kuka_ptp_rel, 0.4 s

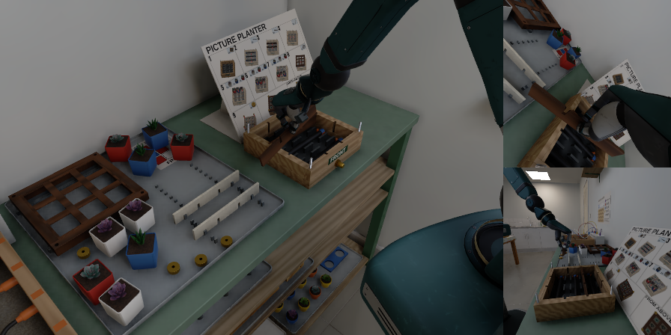R joints -9 33 115 -8 -20, 606 91 162, 10 -19 -98, 91 42 1, 0, tips 15 38 124, 16 54 126, 6 45 62. Torso joints 701. Base. Camera -133 456 730, 72 -26 -65, -34 -94 -1

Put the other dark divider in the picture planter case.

PTP_REL {A1 6.47, A2 6.03, A3 -7.42, A4 0.02, A5 -9.02}
